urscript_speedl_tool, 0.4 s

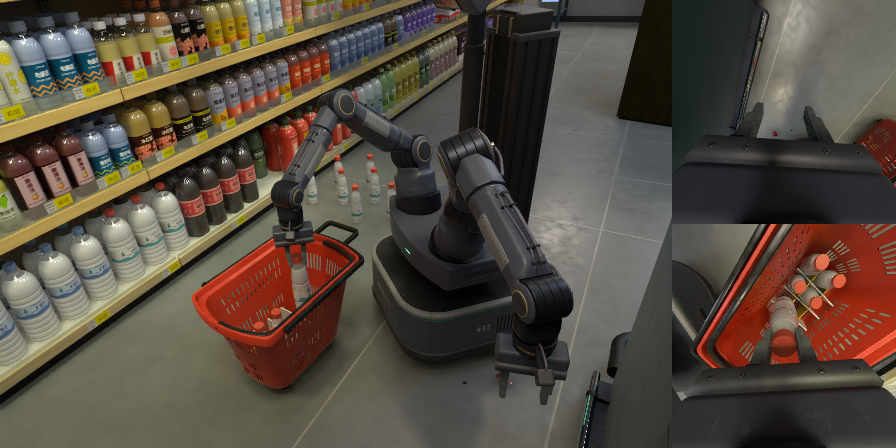R -175 786 1085, 0 100 0, -99 0 -15, 31. L 284 717 543, 1 100 0, -96 1 27, 58. Base. Camera 1198, -4 52 85, 100 8 0

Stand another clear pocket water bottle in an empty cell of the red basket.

speedl(in_tool([0.000, -0.002, 0.207, 0.00, 0.00, 0.00]), a=5) # right
rq_move(200) # right
speedl(in_tool([0.000, 0.000, 0.000, 0.00, 0.00, 0.00]), a=5) # left
rq_move(120) # left
set_base([0.000, 0.000, 0.000])
